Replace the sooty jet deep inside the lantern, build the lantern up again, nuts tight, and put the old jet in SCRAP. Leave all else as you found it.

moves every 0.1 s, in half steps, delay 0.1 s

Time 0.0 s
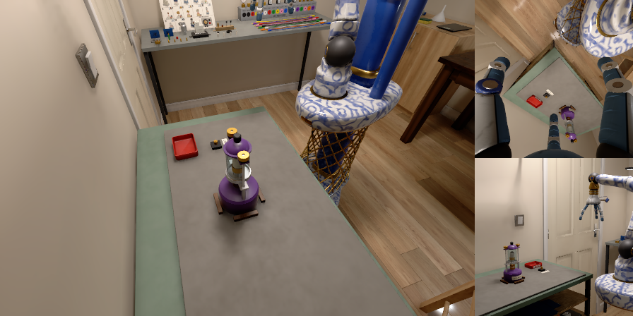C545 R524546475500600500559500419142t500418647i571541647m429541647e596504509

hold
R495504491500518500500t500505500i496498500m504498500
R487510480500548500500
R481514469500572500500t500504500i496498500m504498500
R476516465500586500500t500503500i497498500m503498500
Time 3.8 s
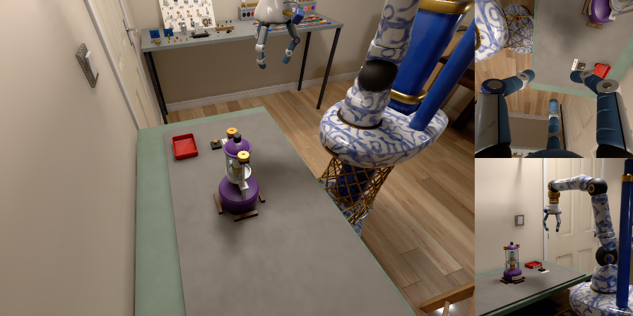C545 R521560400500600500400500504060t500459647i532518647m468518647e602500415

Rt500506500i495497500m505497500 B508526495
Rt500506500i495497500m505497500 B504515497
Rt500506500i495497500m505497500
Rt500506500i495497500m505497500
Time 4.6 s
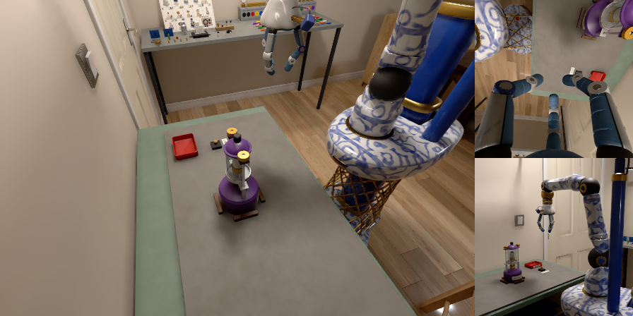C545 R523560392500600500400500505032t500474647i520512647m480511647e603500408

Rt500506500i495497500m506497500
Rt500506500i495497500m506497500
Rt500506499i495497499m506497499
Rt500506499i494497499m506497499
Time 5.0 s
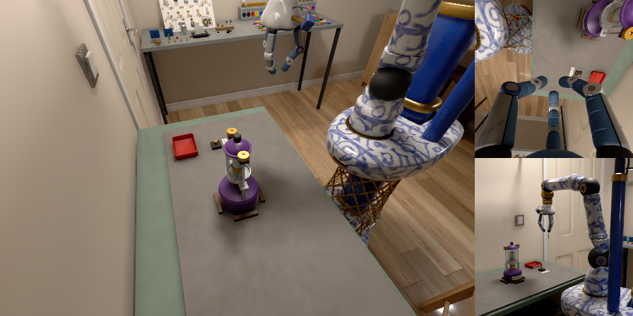C545 R523560392500600500400500505018t500481647i514508647m486508647e603500408

Rt500505500i495497500m505497500
Rt500504500i496497500m504497500
Rt500504500i496497500m504497500
Rt500505500i495497500m505497500
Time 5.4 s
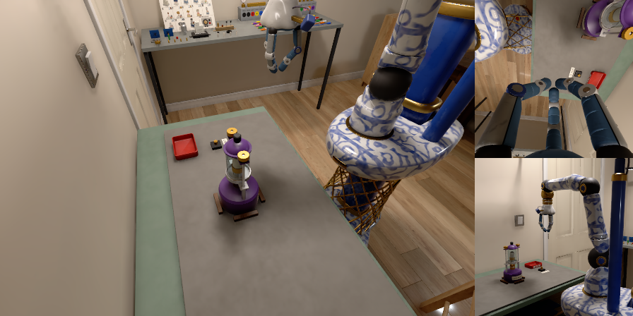C545 R523560392500600500400500505005t500487646i509505647m492504647e603500408

R499500498t500505500i495498500
R488502486500508500500t500505500
R476504470500516500500t500505500
R462510452500526500500t500504498i493496496m508496496
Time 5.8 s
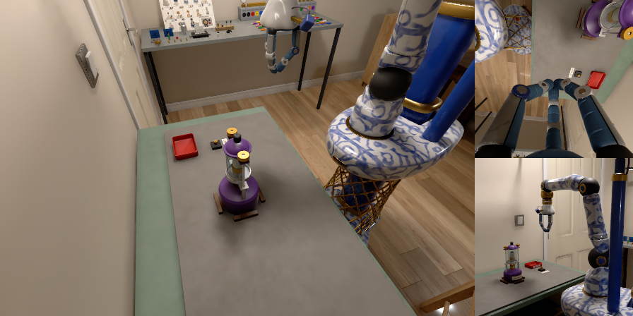C545 R522560390500600500400500509000t500492647i507504648m493504648e601501404

R454512441500532500500t500505498i492495496
R447514436500536500500i493496496m507496496
R446514434498536501500t500505498i493496496m507496496
R447516433498536501500
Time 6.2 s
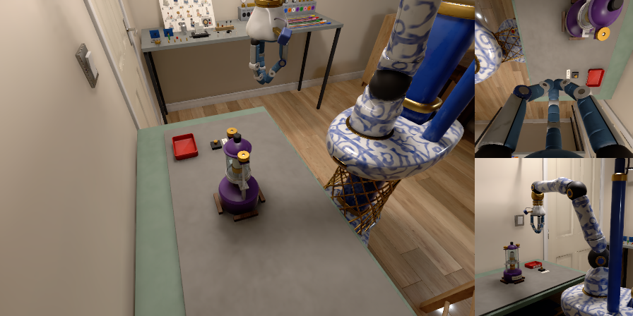C545 R512563377501600501405501532000t500492648i506503648m494503648e590507390

R448516435498536501500t500504497
R448518435498536501500
R449520437499534503500m506496496
R459522447499530503500
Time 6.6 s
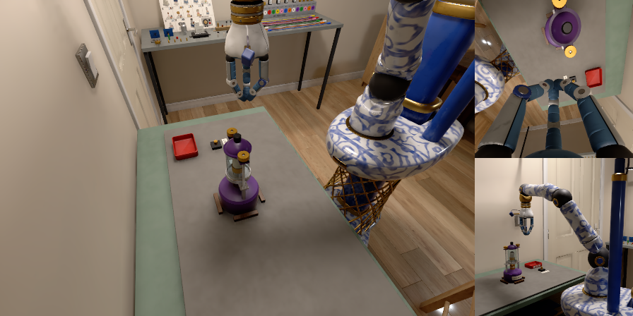C545 R501567363501600500417500556000t500492647i506503648m494503648e578517380

R470522462498524501500
R481520478498514501500
R491518491498506501500i494496496
hold
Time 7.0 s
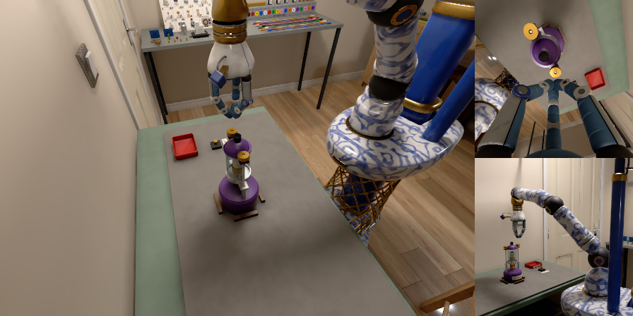C545 R495572356500600500426500568000t500492647i506503648m494503648e573522377

R503502501
hold
hold
R498508501500538500500
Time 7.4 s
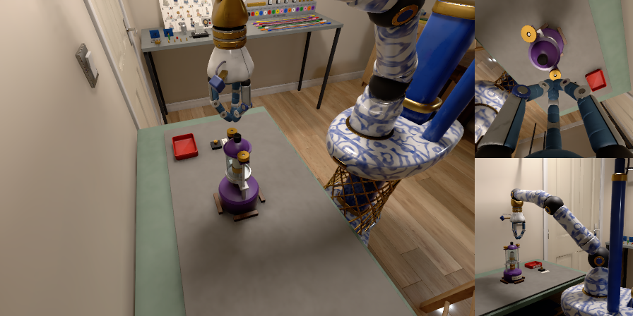C545 R495572356500600500427500568000t500492647i506503648m494503648e573522377

R498516501500574500500
R497522499500590500500e504514477
R499522498500590500500i494497496m505497496e504514475
R497520499500590500500e504512477
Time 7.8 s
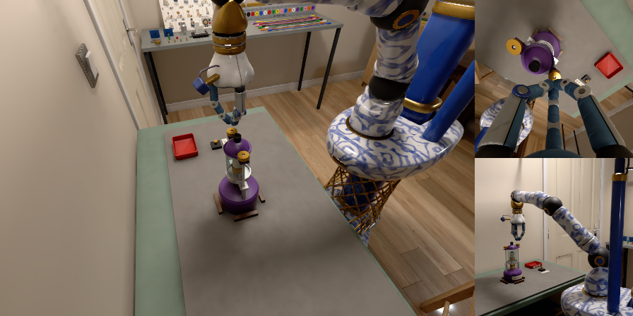C545 R495576356500600500470500595000t500492647i506503648m494503648e574524373

R498520501500584500500i495497497
R500522500500552500500t500504498
R500522500500520500500i495496497
R500520500
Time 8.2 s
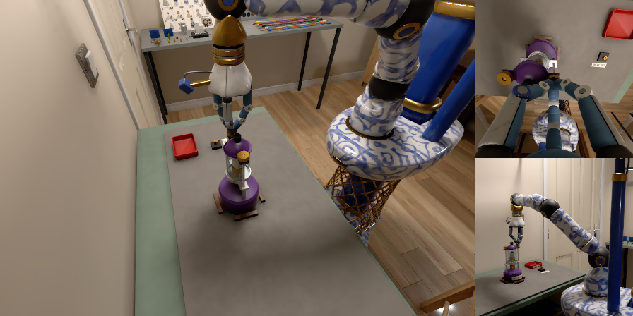C545 R495580356500600500517500598000t500492647i506503647m493503647e575526370

R499524498t500506497i493496496m507496496
R499526498t500508497i490495495m510495495
hold
Ri489494495m511495495
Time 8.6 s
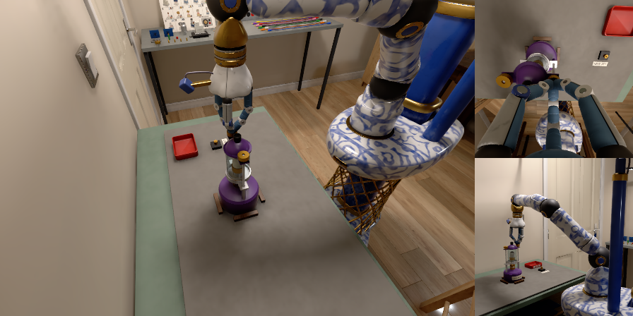C545 R495580356499600500518501598000t500492647i506503646m494503646e575525370

hold
R499526498501492497500
R499524498501454497500
R499524498502414499500t500508496i489495494
R499524498504394498500
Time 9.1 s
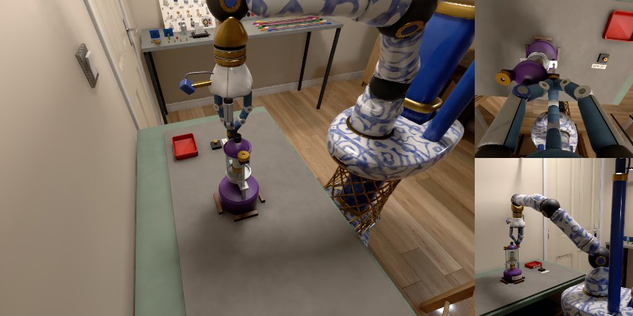C545 R495580356499600499497501600000t500492647i506502647m494502647e575524372

R499524498504390498500
R499524498501390497500
R499524498501388497500
R499524498502388499500
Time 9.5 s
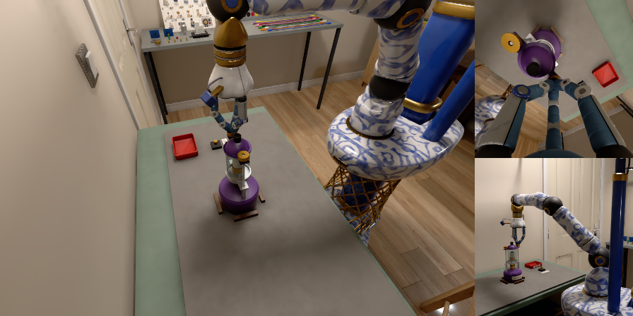C545 R495580356499600499427500568000t500492646i506503647m494503647e574522376

R499524498502388499500
R499524498504390498500
R499524498504388498500
R499526498501388497500
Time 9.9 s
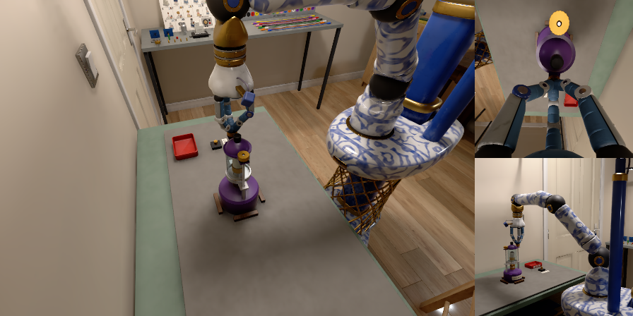C545 R495580356499600500400499495000t500493646i506503647m494503647e573520380

R499526498501390497500
R499524498504390498500
R501524497504388498500
R500526500504388498500
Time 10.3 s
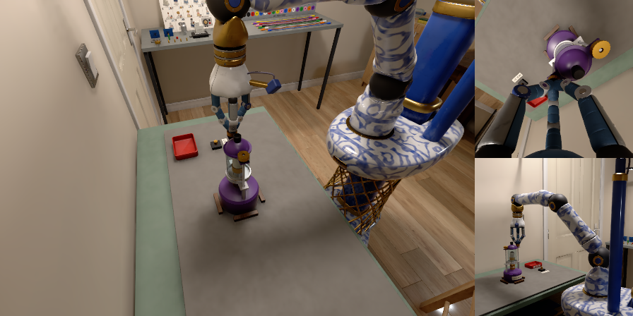C545 R495580356499600500434499425000t500493646i506503647m494502647e572519384

R500526500502388499500
R500524500503390496500
R500524500503390496500
R500526500504388498500
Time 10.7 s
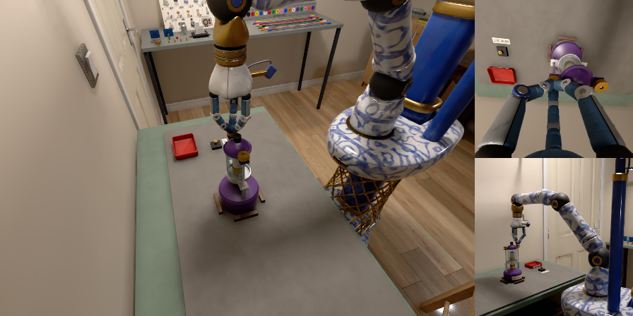C545 R495580356499600500507500400000t500493646i505503646m494502647e570518387

R500526500502390499500
R500526500504388498500
R500526500504388498500
R500526500504390498500
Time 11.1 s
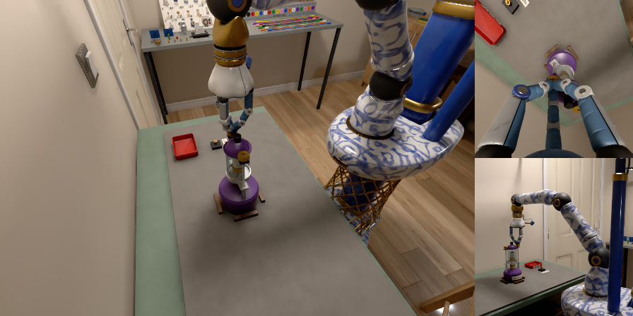C545 R495580356499600500577501436000t500492646i505503646m494502646e569518391

R498526501504388498500
R498524501504390498500
R498524501502396499500
R497524499501432497500
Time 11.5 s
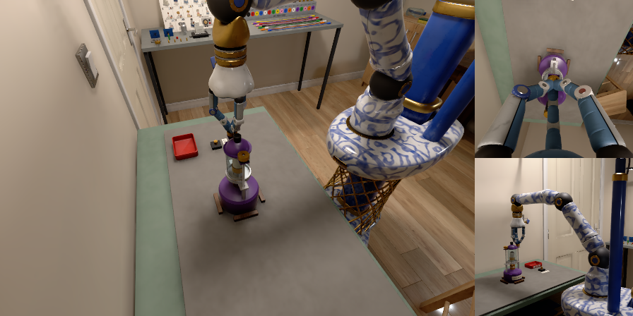C545 R495580356499600500600501509000t500492647i506502646m494502646e568518394

hold
hold
R497526499502498499500m511495495
hold
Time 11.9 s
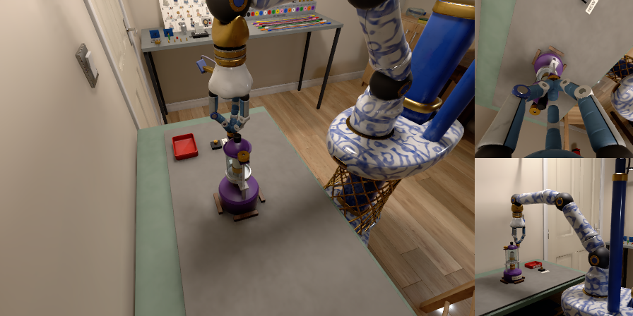C545 R495580356499600499596501528000t500492646i506503646m494502646e567518394

R497502499500500500500
R497498499501498497500
R500494500502506499500
R501494502500548500500i489494494
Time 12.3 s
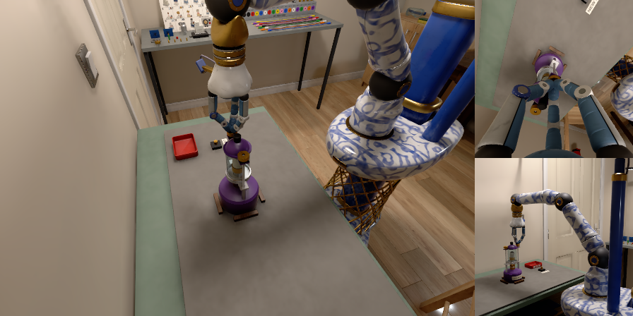C545 R495580356500600500596500528000t500492647i506503647m494503647e567518394

R500496500498592501500
R500500500498616501500
R500500500500622500500
R500500500499622498500
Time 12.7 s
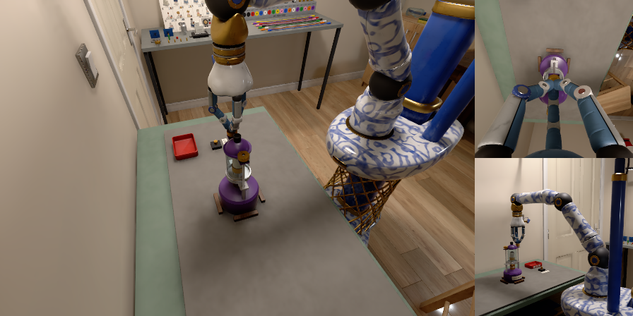C545 R495579356500600500592500462000t500492647i506503647m494503647e568518392

R500500500497622499500
R500500500498622501500t500505498i493497496m507497496
R500500500500622500500t500504498i494497496m506497496
R500500500499620498500i494497497
